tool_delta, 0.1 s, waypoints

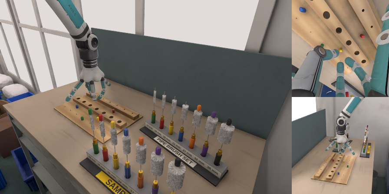R -233 392 728, 1 100 -1, 74 -1 -67, 21, tips 0 -18 146, 113 -37 129, 12 15 147, -11 15 147, -113 -37 129. Base. Camera 517, 1 47 88, 100 -2 0

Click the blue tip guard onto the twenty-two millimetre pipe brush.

R483427526501500498499t500500500i499500501m501500500r500500500l501500501 B500500500
